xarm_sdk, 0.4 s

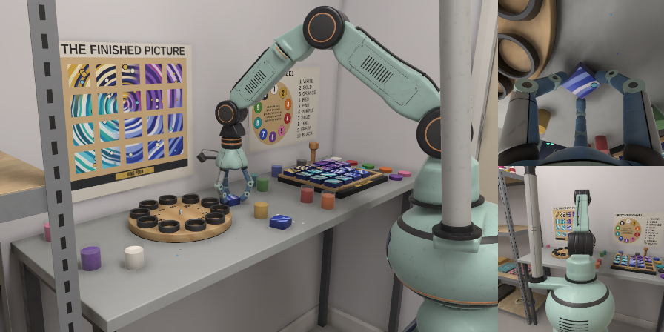R 530 65 875, -1 0 -100, -9 -100 0, 50, tips 0 -32 147, 29 16 147, -29 17 146. Base. Camera -167 1119 1297, 50 -83 -25, -85 -52 2
arm.set_servo_cartesian([530.1, 65.5, 875.4, 180.0, 0.6, -5.3])
arm.set_gripper_position(299)
arm.move_thumb(0.0, -32.0, 146.5)
arm.move_index(29.2, 16.5, 146.7)
arm.move_middle(-29.0, 16.6, 146.5)
base.move(0.0, 0.0, 0.0)

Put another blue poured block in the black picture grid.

arm.set_servo_cartesian([530.0, 65.4, 882.9, 180.0, 0.6, -5.3])
arm.set_gripper_position(201)
arm.move_thumb(0.0, -26.8, 145.1)
arm.move_index(20.7, 13.0, 144.4)
arm.move_middle(-20.6, 12.1, 144.1)
base.move(0.1, 0.0, 0.0)
